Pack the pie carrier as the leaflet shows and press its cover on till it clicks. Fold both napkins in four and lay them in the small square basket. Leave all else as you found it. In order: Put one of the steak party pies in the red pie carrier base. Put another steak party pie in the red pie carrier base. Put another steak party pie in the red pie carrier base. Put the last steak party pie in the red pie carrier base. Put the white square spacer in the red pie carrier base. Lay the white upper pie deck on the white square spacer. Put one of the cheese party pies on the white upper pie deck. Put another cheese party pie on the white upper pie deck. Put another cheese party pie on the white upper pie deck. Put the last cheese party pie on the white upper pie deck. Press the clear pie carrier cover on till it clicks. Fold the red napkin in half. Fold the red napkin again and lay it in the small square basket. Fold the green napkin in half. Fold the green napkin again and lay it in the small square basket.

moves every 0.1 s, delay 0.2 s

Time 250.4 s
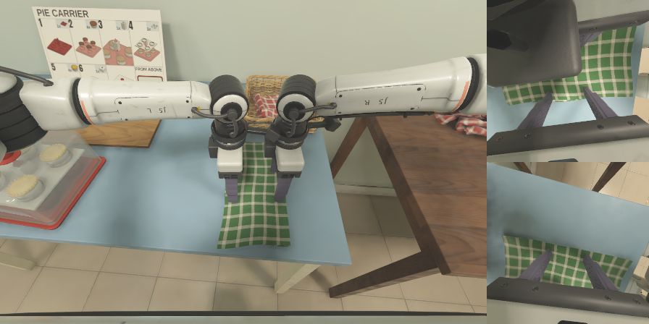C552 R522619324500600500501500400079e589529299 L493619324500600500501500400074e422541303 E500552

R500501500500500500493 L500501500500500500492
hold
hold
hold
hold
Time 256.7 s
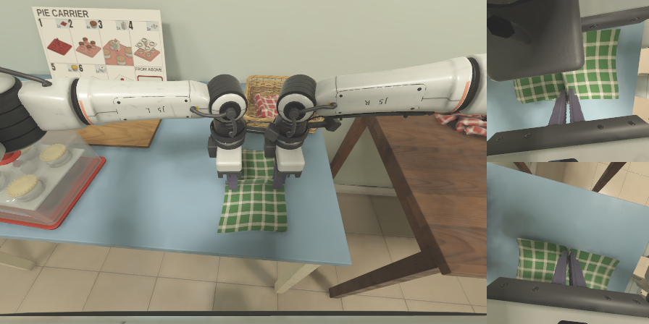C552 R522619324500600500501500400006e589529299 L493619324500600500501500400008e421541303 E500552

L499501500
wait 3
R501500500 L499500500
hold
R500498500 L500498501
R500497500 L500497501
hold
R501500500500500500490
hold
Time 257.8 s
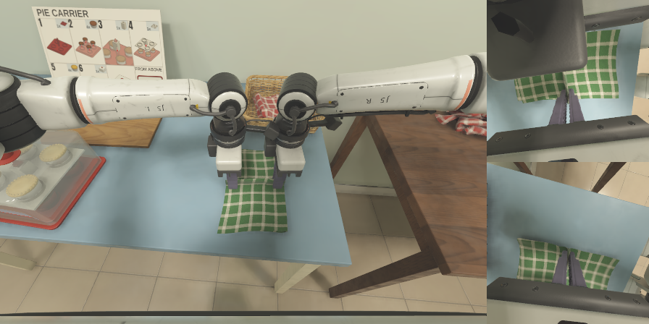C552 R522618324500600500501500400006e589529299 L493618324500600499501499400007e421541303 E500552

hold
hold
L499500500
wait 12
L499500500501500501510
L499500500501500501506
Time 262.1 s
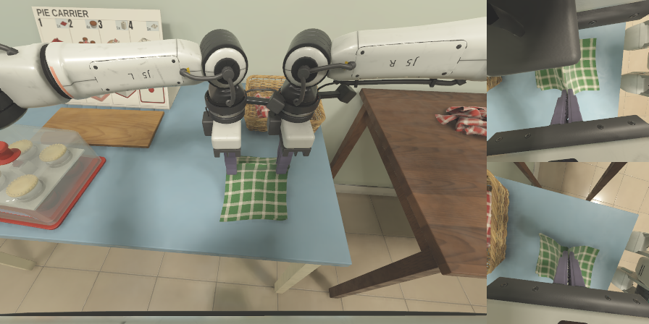C552 R522601325500600500501500400003e591521297 L493601324500600500501500400003e420533303 E500552

R500476502 L500476502
R500475502 L500475502
R500473503 L500473503
R500471504 L501471503
R501470505 L501470504
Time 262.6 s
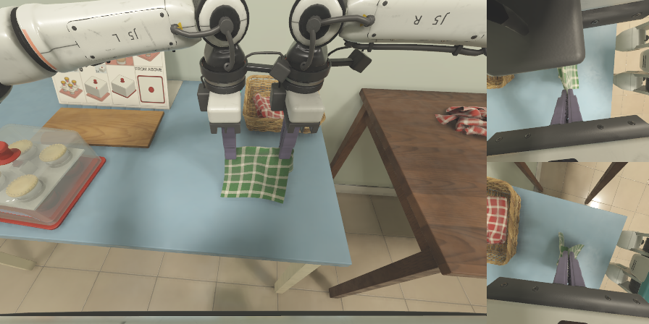C552 R522588326500600500501500400003e591515295 L493588326500600500501500400003e421527302 E500552

R501471504 L500471504
R500473504 L500473504
R500476504 L500476504e503480496
R500480503 L500480504e504477495
R501483502 L501482503e504483496
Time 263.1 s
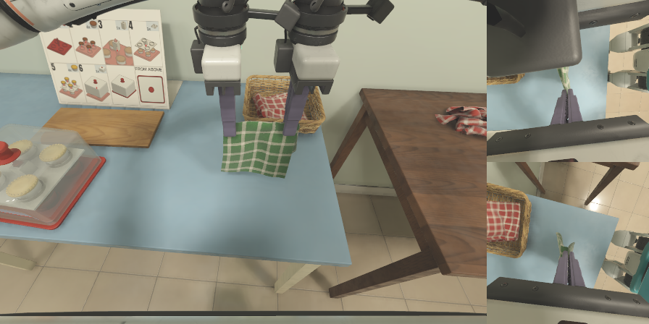C552 R522572328500600500501500400003e590509294 L493572328500600500501500400003e423519302 E500552

R500486503 L501486502e503488497
R500490502 L500490502e502490497
R500495501 L500495501e501494498
hold
R500500500
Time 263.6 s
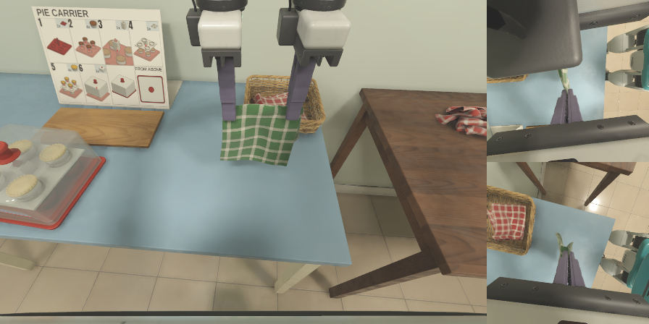C552 R523564329500600500501500400003e588505293 L493564329500600500501500400003e425510300 E500552

hold
hold
hold
hold
hold
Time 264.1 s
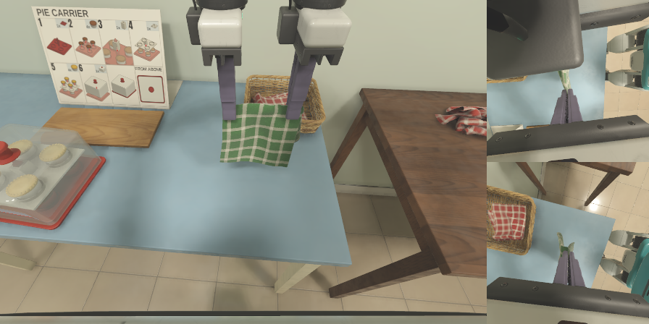C552 R522564329500600500501500400003e588505293 L493564329500600500501500400003e425509299 E500552

hold
hold
hold
B500500499
B503500489
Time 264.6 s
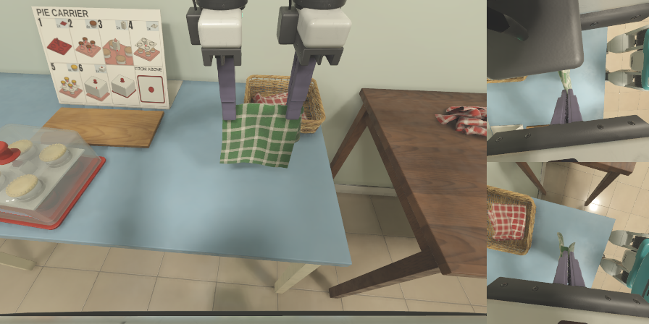C552 R522564329500600500501500400003e588505293 L493564329500600500501500400003e425509299 E500552

B508500472
B512500455
R502501501 B514499448
L501500500 B513499452
B509500465
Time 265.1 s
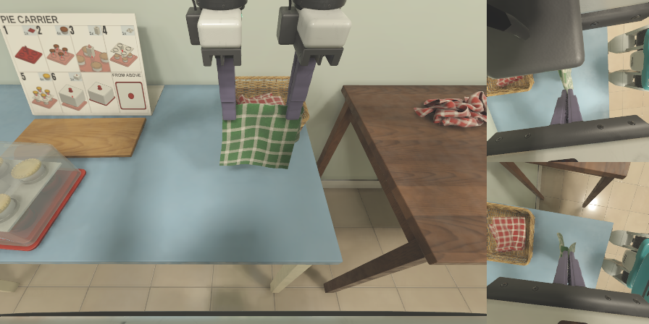C552 R523564329500600500501500400003e586505294 L493564329500600500501500400003e423509297 E500552

B504500483
R498499499 L498499499
hold
hold
hold
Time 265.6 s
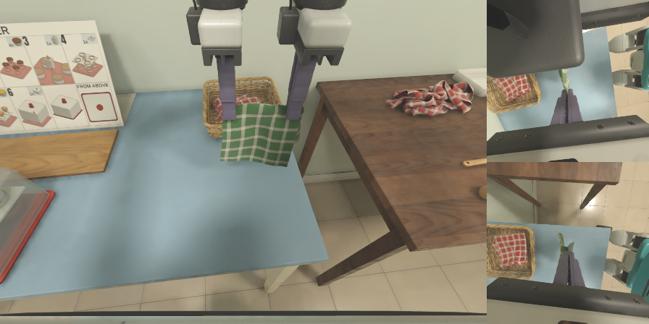C552 R522564329500600500501500400003e588505293 L493564329500600500501500400003e425509300 E500552

hold
hold
hold
hold
hold
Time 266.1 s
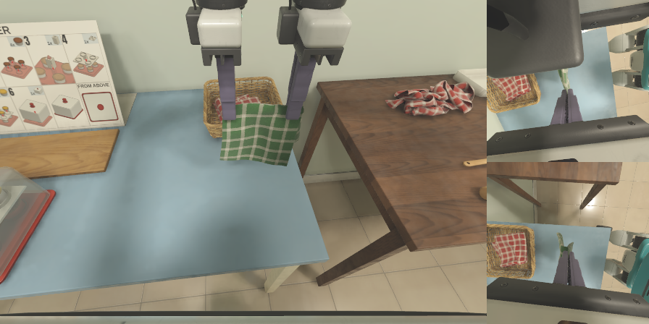C552 R522564329500600500501500400003e588505293 L493564329500600500501500400003e425509299 E500552

hold
hold
hold
hold
hold
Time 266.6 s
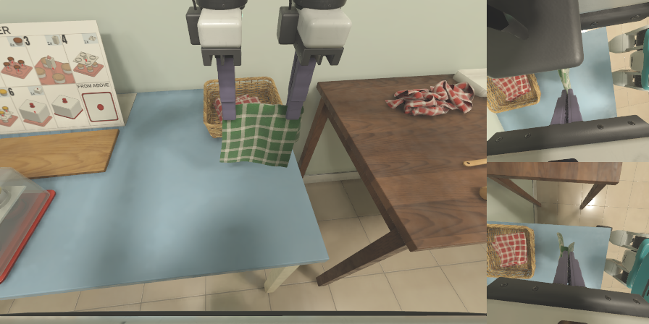C552 R523564329500600500501500400003e588505293 L493564329500600500501500400003e425509299 E500552

R498499508502500500500 L498499508502500500500
R497498516504499500500 L496498516505499500500
R495498523506498500500 L495497523507498500500
R494498528508498501500 L495497527508498501500
R493496533509498501500 L494496531509498501500
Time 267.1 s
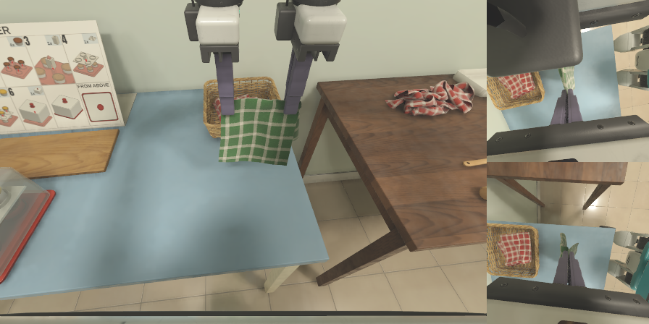C552 R522564334500600504502504400003e587505293 L492564333500600505502505400003e425509299 E500552

R493495538510498501500 L492495536511498501500
R491495543512498501500 L491495542513497500500
R490495547514497501500 L490495546514497500500
R490495550514497501500 L491495548515497501500
R491496552515497501500 L491496549516497501500
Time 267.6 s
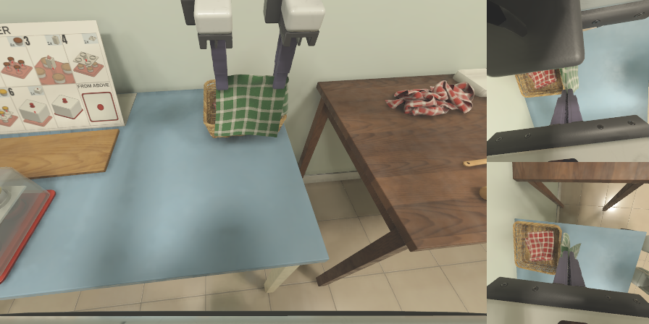C552 R517561354498598522506522403003e581505296 L488561353498597523507524403003e425508299 E500552

R492497552517498501500 L493497548517498501500
R493497551519500502500 L494498546518500502500
R494498549519500502500 L495499545518501502500
R494498548519500502500 L495499545518500502500
R495499548519500502500 L496499544518500501500
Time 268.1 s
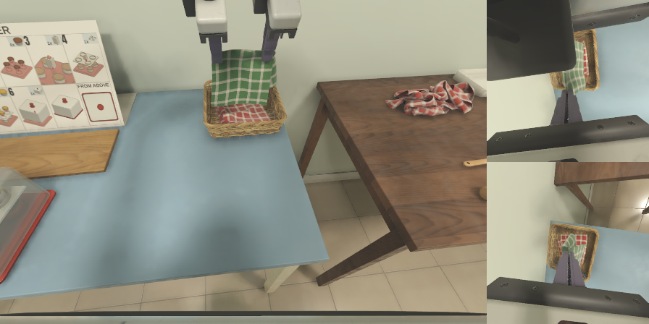C552 R513560382495587549508549413003e573508299 L484559379495586551508551415003e427509300 E500552

R495499546518500502500 L496500542518500501500
R496499541517500502500 L497500537516500501500
R496500536516500502500e493509503 L497500532515500501500
R496501533514500502500 L497501531514500502500
R496501533513500501500 L498502532513500501500
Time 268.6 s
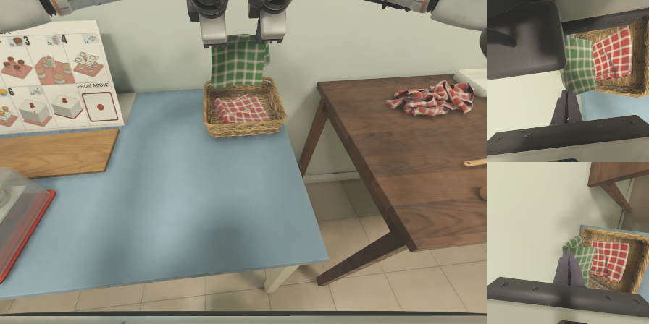C552 R511559406493567574507574433003e568514301 L481559401493566574507575434003e429514301 E500552

R497503534513500501500 L497504532512500501500e512511504
R496504533513500502500 L497504531513500501500
R497504531512500502500 L498504529512500501500
R497503529512500501500 L498504525511501501500
R497503524510500501500 L498503521510501501500
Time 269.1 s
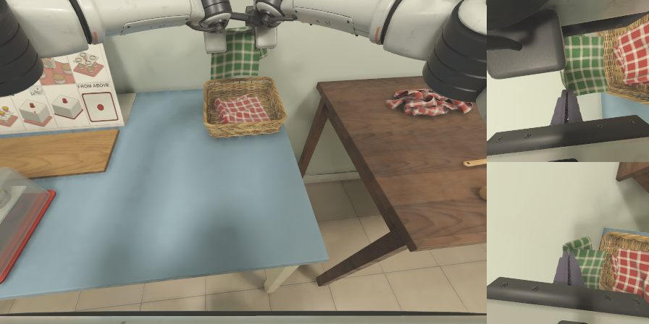C552 R509561423491548587505588452003e560522304 L480560418491547588505588453003e435520304 E500552

R498502519508500501500 L498503517508500500500
R499501515507500501500 L499501513506500500500
R499501511505500501500 L500502509504500500500e506513501
R499501506503500500500 L499501505
L500501502501500500500
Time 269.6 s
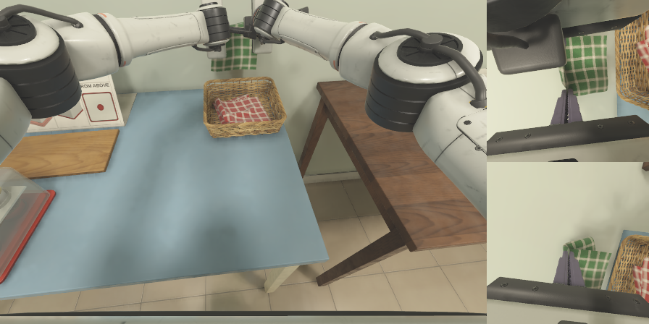C552 R508562434490534593503594466003e547532304 L479561428491534594503594466003e441528305 E500552

L500499500
hold
hold
L500500500
hold
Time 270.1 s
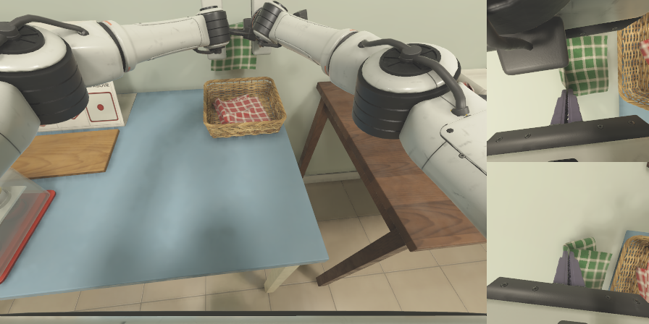C552 R507562435490533594504594467003e544535303 L479562429491533594503594467003e441530305 E500552

hold
hold
hold
hold
hold
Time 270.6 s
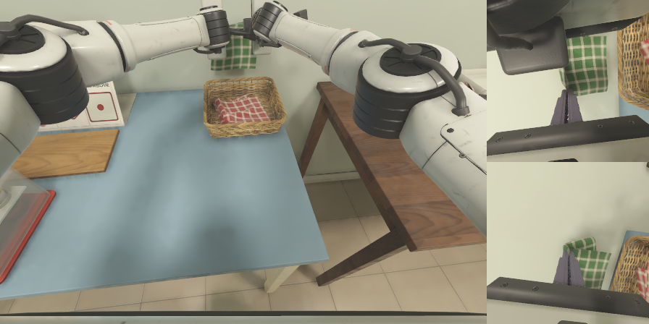C552 R507562435490533594503594467003e544535303 L479562429491533594503594467003e441530305 E500552

hold
hold
hold
hold
hold
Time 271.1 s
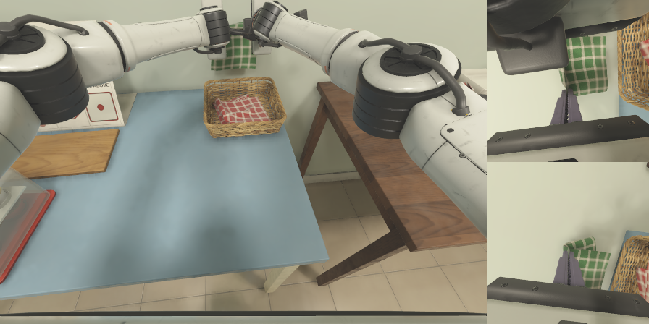C552 R507562435490533594503594467003e544535303 L479562429491533594503594467003e441530305 E500552

R500507500 L499507500
R500514499e500504500 L499514499e498514500
R499519499e499508499 L499518499e496520501
R499519498e500509501 L499518498e497518501
R500517494499501500500e509504502 L499516495500500500500e496511501
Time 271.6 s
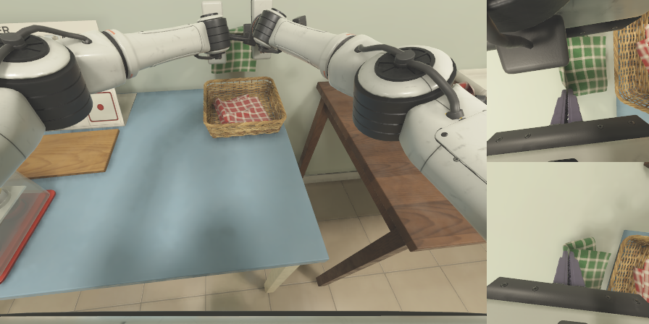C552 R507566435490533594504595468003e544535303 L479566429491533594503594467003e441533305 E500552

R501515490497500500500e518496504 L500515491498500500500e493507501
R502512484494500500500 L501513485494500500500e490502501
R503510478491500499500 L502510481492500499500
R503510474489500499500 L502509477490500499500
R503512473489500499500 L503512475489500499500
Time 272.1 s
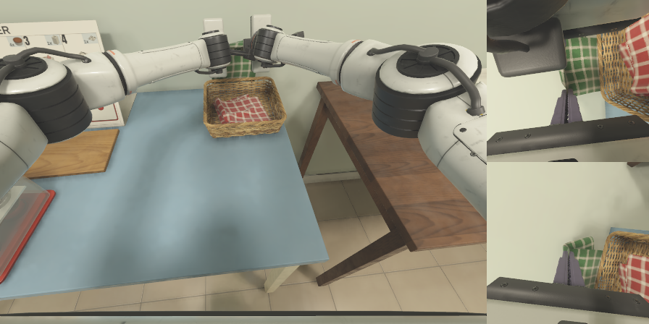C552 R508574429491538592503592462003e550535304 L479574423491538592504592462003e437538305 E500552

R503515474488500499500 L503515476488500499500
R502517475487500498500 L502518478487500499500
R502519477487499498500 L502520479487500499500
R502520478488499499500 L502521481488500499500
R501521480489500499500 L502522484488500498500
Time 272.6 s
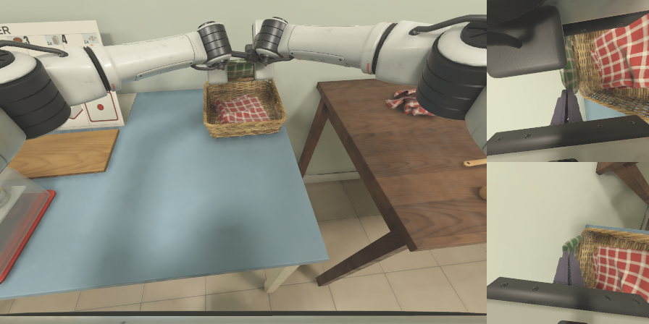C552 R509582416492557582506582443003e562529304 L480582411492557582505582443003e431537305 E500552

R502522482490500499500 L501521485489499499500
R501521484490500499500 L501520487491499499500
R502518487491500499500 L502518489492500499500
R501516489492500499500 L501516490492500499500
R501515491494500499500 L501515491493500499500
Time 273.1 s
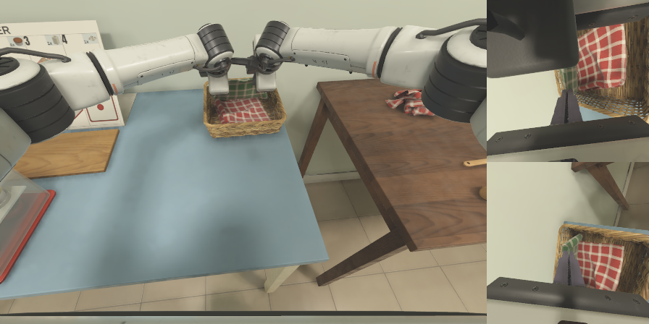C552 R510593406493572569507569428003e564530304 L481593403493572569507569428003e431539304 E500552

R500512493495500500500 L501512493495500500500
R500509494496500500500 L501508495496500500500
R501505497 L500504497
R500501499499500500500
hold
